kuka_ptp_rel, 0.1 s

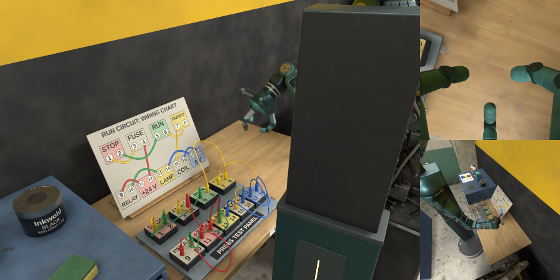R joints -48 18 94 54 -108 79, 278 394 180, -1 35 -93, 95 -30 -12, 60, tips 0 -38 145, 33 19 145, -34 19 144. Torso joints 820. Base. Camera -763 -89 757, 73 48 -48, 53 -85 -4

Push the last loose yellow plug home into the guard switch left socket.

END
